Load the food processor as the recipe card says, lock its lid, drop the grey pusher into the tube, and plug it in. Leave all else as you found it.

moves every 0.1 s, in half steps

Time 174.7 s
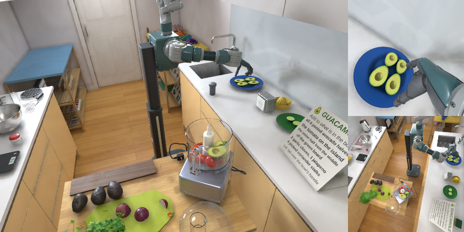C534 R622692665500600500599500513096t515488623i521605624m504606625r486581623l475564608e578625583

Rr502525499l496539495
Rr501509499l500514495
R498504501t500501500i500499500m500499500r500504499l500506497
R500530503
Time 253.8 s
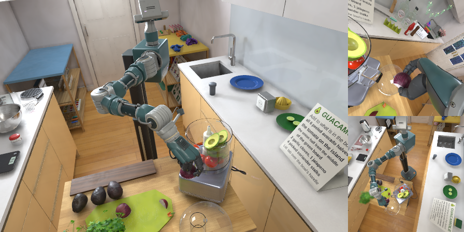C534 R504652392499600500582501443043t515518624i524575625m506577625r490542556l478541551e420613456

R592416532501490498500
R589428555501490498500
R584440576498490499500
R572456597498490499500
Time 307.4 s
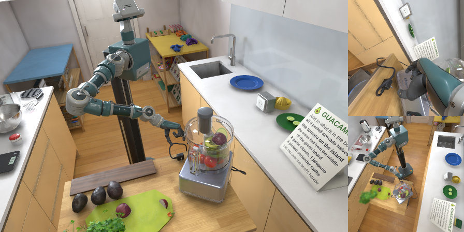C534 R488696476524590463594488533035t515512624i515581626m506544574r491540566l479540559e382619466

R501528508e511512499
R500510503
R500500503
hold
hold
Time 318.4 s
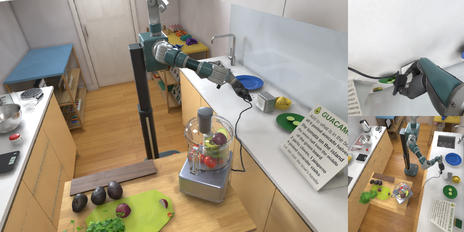C534 R609694579558510419531589533022t516520625i514569625m506545563r490543556l478541551e550632545

R522524495469502546500
R520530496475498545500
R516538498479496541500
R508542499485498526500e508516545
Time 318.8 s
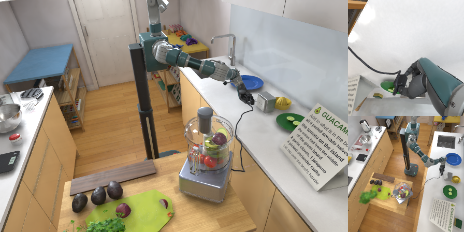C534 R614702578553512416495599511022t516520625i514569625m506545563r490543556l478541551e553635557

R502538502494498513500
R500524502
R498510500500500502500
hold
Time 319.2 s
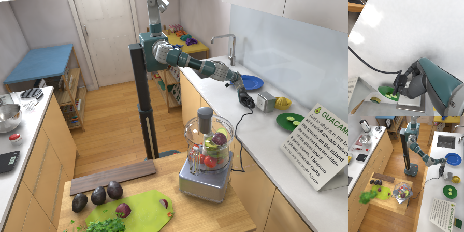C534 R615707578553513416489599508022t516520625i514569625m506545563r490543556l478541551e554637562

Rt499518496
hold
hold
hold
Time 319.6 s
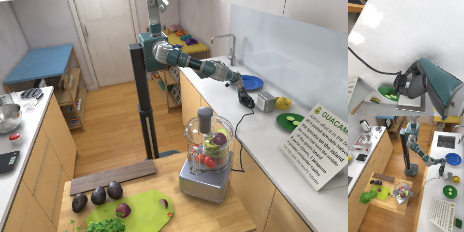C534 R615707578553513416489599508022t515520625i514570625m506545563r490543556l478541551e554637562

hold
Re494514497
Re485534492
Re481544492
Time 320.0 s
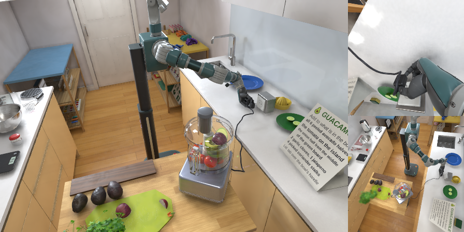C534 R615707578553513416489599509022t515520625i514570625m506545563r490543556l478541551e552640561

Re477548495
Re475550497
R496498500e476550501
R496498500e476548505
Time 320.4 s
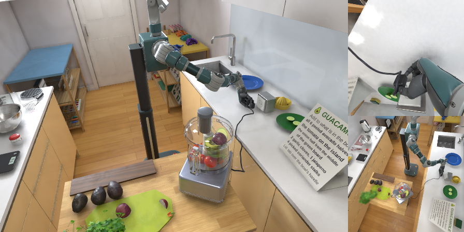C534 R615707578553513416488599509022t515520625i514570625m506545562r490543556l478541551e547651559

Re475546507
R496498500498500500500e473546511
Re472546516
Re472544520
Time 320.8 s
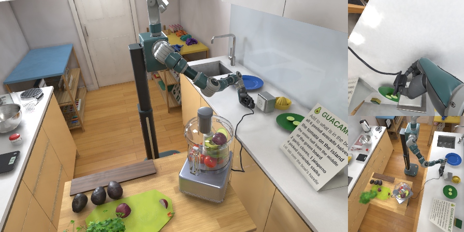C534 R615707578553513416488599508022t515520625i514570625m506545562r490543556l478541551e541661561

Re470542522
R496500500e471540524
Re471538528
Re472536532
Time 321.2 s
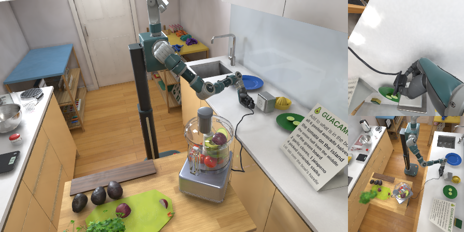C534 R615707578553513416488599508022t515520625i514570625m506545562r490543556l478541551e535669566

Re477528527
R496498500
hold
hold
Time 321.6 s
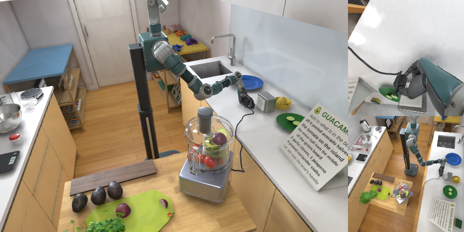C534 R615707577553513416489599508022t515520625i514570625m506545563r490543556l478541551e532673569

hold
R504496503500488500500
R511494505500476500500
R510494503500472500500
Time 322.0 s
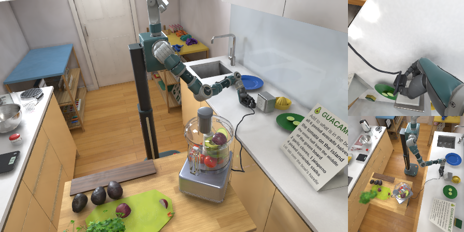C534 R617707578562513423487599507022t515520625i514570625m506545562r490543556l478541551e531673566

R508496501500476500500
R504496501500486498500
R500498504
hold
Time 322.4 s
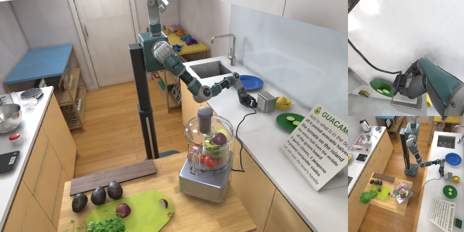C534 R618707578569513428488599506022t515520625i514570625m506545562r490543556l478541551e530673562

R498498502
hold
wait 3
R502498502500492502500
R504498503502488502500
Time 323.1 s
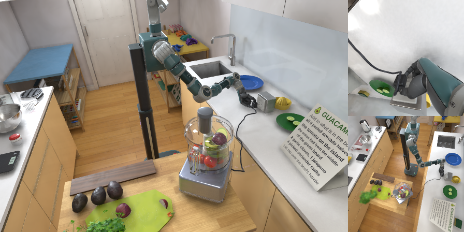C534 R619707579570513430487599506022t515520625i514570625m506545563r490543556l478541551e530673562

R504500503502492500500
R504500503
R507498505
R507496505
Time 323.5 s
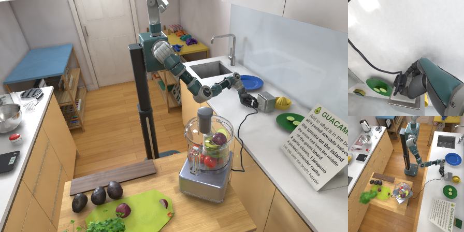C534 R621707579572514432487599506022t515520625i514570625m506545563r490543556l478541551e530673562

R504498503
R502498502
R502498502
hold
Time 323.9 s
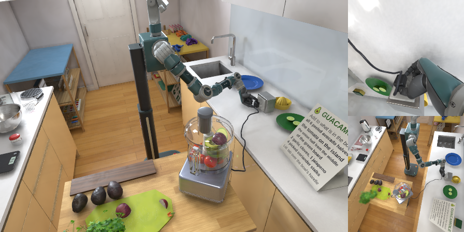C534 R622707579572514432487599506022t515520625i514570625m506545562r490543556l478541551e531672562

hold
R498496502
hold
hold
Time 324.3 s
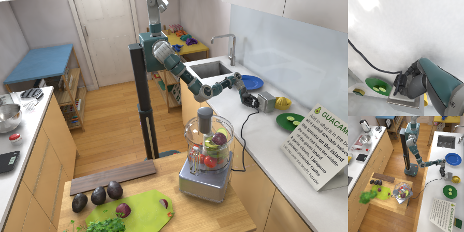C534 R622707579572514432487599506022t515520625i514570625m506545563r490543556l478541551e531672563

R498498502t501521495i504480494
R502498504t501523494i504477493
R507498505498498500500t501524494
R509498505
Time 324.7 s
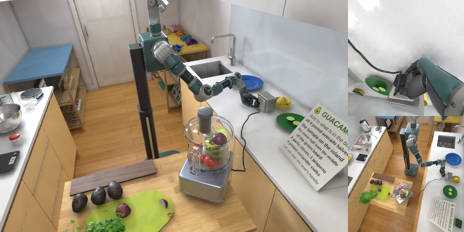C534 R623707580572514432486599506022t515520624i515570625m506545563r490543556l478541551e532672563

R511498505
R513498506
R515496506
R516496502
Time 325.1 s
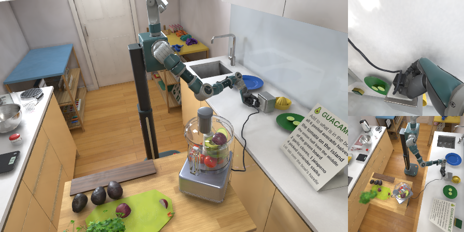C534 R624707581572514432486599505022t518521624i516570625m506545563r490543556l478541551e533671565

R516496502
hold
R508496503
Rt497523494
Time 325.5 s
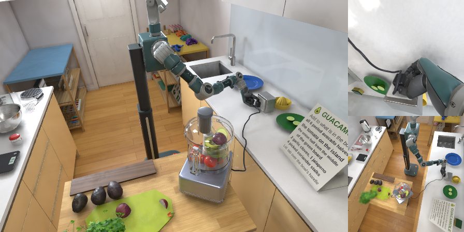C534 R625707581572514432486599505022t518521624i516570625m506545563r490543556l478541551e533671566

hold
R508496501t497517496i502482495
R504496501t499506499i501494499
R500496500t500499500i500501500
R498498498t500498500
R490496499t499498500i499501500
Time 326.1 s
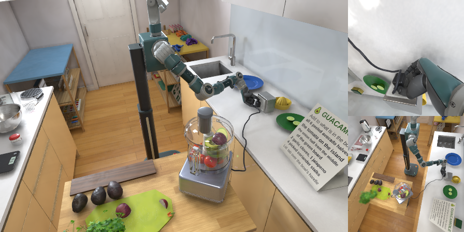C534 R626707581573514433486599505024t519519624i516572626m506545563r490543556l478541551e533671566

R479492509500504500500t499498500i500501500
R472486518500510500500t499495500i500506500m500500502r500499501l500499501
R474476517500512500500t498495500i500508499m500499506r500497503
R481466508500514500500m500498507r500498506l501498505
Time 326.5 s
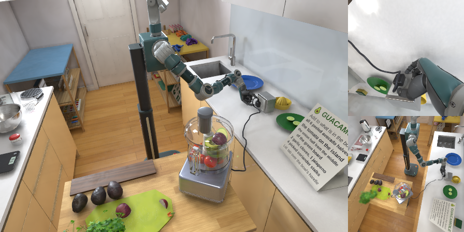C534 R621703583568514428487599506033t517514624i516580625m506544567r490541558l478540552e533672567

R491470489500512500500t498499500i499502500m500499507l501499504
R499478476500508500500m500500505r500500503
R504486469m500501504r500500502l500500502
R505492471i500499500r500500502
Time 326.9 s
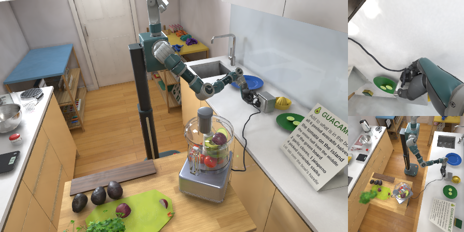C534 R621699579565514425487599507033t515513624i515581625m506543573r490540562l478539556e534670565

R502496482r500500502l500500502
R499498494r500500502
Rr500500502l501500502
R498498500
hold
Rl500500501
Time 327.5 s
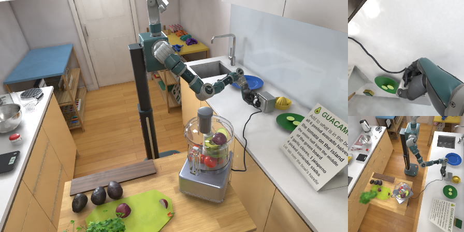C534 R622699576565514425487599507033t515513624i515580625m506544574r490540566l479539559e534670563

Ri501499500
hold
hold
R498498498
hold
Ri500499500
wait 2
R498498502
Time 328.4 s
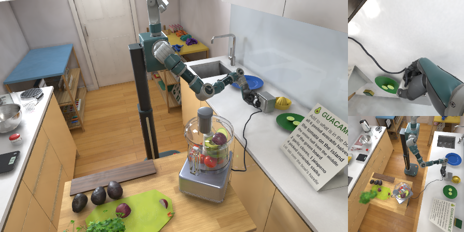C534 R622699576565514425487599507033t515513624i515580625m506544574r490540566l479539560e533670563

R502498504
R507498505
R511498507500500498500i499500500
R513498506
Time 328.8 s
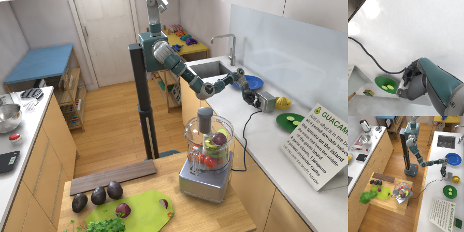C534 R622699576564514425486599507033t515513624i516579625m506544574r490540566l479539560e534669564

R517496508
R519496508
R521498507
R525498507i495499500
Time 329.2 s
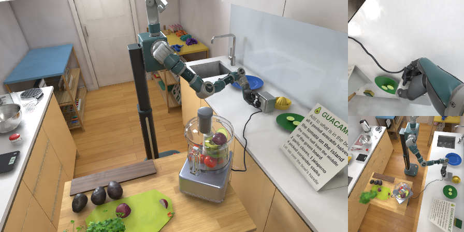C534 R623699577563515424485599507033t515513624i519580626m506544574r490540566l479539560e536669567

R527496509i494500500
R531496508i492500500
R533498510i491499499
R538500511i490498499
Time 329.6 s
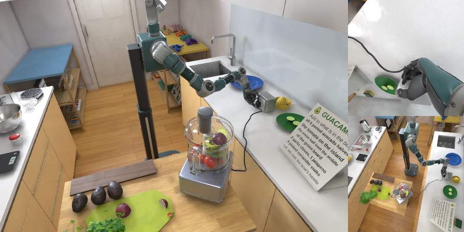C534 R624699577562515423484598506034t515513624i521581626m506544574r490540566l479539560e537667569

R542500513
R506504503500500500500i489498499 B500500500
Ri487497499
R509506505i489498499
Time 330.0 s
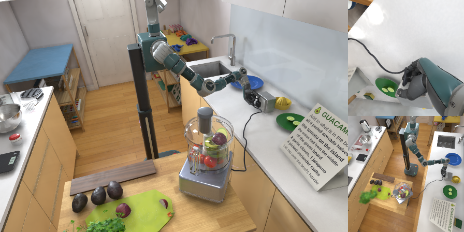C534 R623700576560517422479598505032t515513624i517578625m506544574r490540566l479539560e537667569

hold
Ri491503500
Ri492503500
Ri492504499
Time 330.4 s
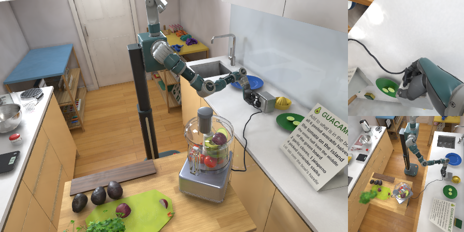C534 R623700576560516422480598505032t515514624i515577626m506544574r490540566l479539560e537667569

R505498505
R488498501i492505499
R474500517
R463500541i494504499
